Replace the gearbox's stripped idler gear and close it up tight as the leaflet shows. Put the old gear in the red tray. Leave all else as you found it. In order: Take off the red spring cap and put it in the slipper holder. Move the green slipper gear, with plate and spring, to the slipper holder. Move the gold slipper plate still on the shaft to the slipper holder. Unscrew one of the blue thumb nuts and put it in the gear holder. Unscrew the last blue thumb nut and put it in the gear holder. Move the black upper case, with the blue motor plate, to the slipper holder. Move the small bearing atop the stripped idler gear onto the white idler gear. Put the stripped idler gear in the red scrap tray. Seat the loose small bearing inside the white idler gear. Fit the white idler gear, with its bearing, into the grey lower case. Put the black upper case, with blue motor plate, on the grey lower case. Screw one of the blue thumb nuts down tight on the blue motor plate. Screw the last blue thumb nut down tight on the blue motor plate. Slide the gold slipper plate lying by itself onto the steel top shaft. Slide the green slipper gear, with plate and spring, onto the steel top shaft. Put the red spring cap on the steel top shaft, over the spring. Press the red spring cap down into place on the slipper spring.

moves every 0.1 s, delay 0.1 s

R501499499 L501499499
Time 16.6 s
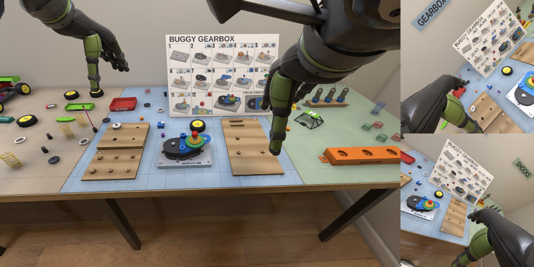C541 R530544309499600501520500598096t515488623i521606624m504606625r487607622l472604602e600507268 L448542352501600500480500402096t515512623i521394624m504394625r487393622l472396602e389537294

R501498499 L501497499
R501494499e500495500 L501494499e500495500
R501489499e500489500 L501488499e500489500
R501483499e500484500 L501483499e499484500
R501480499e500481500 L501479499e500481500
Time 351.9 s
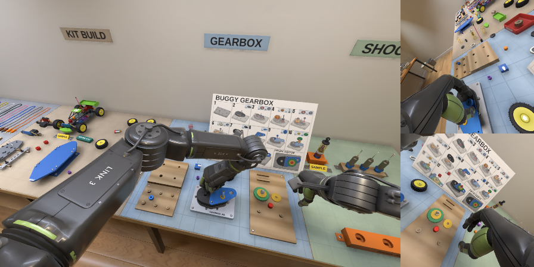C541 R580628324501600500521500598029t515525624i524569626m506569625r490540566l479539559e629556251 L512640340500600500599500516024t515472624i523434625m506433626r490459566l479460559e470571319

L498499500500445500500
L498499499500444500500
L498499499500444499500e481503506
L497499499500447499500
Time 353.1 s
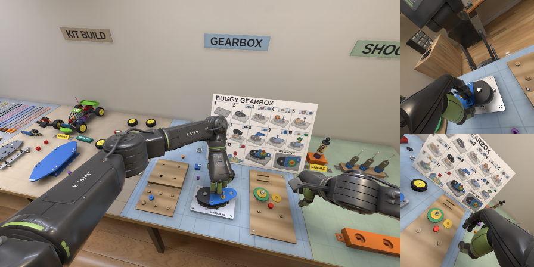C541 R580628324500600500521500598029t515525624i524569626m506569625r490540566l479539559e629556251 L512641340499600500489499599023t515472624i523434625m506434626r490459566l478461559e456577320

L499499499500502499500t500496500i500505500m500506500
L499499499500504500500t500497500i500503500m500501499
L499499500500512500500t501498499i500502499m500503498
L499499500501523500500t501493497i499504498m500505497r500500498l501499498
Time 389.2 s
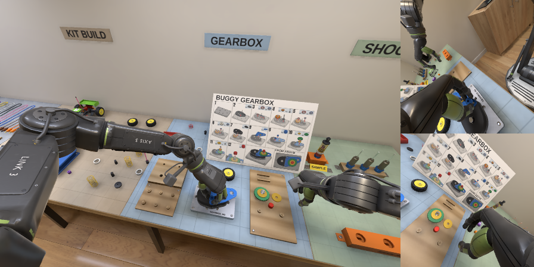C541 R580628324501600500521500598029t515525624i524569626m506569625r490540566l479539559e630556251 L509638326500600500409500540009t515465624i524442625m507440624r490458556l478459551e422560319

hold
hold
L499500499
L499502499
L499503499
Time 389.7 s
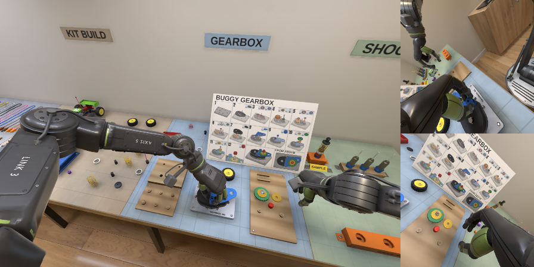C541 R580628324501600500521500598029t515525624i524569626m506569625r490540566l479539559e629556251 L509639326500600500409500540009t515465624i524442625m507440624r490458556l478459551e422560319

L499503499
L499503499
L499504500
hold
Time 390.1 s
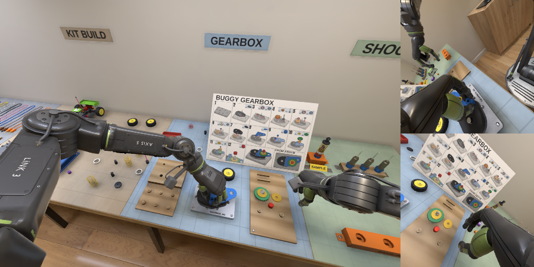C541 R580628324501600500521500598029t515525624i524569626m506569625r490540566l479539559e629556251 L509641326500600500409500541009t514464624i524442625m507440624r490458556l478459551e422562319

hold
L499499499
hold
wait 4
L498500500500512500500t502487496i498508498
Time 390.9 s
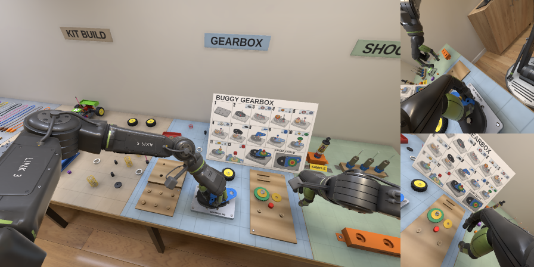C541 R580628324501600500521500598029t515525624i524569626m506569625r490540566l479539559e629556251 L509641326500600500409500540009t514465624i524442625m507440624r490458556l478459551e423562319

L498501500500525500500t503486495i498508497m499507497
L499502500500540501500i498509497
L499501501501552501500t501487496
L499501500501558500500
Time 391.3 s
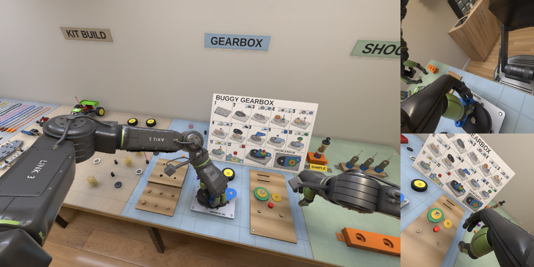C541 R580628324501600500521500598029t515525624i524569626m506569625r490540566l479539559e630556251 L509641327500600500435500576008t516464624i523441625m506440624r490458556l478459551e429566321

L500501500501559500500
L500501500501560501500
L499501500501559501500
L499501499501559501500
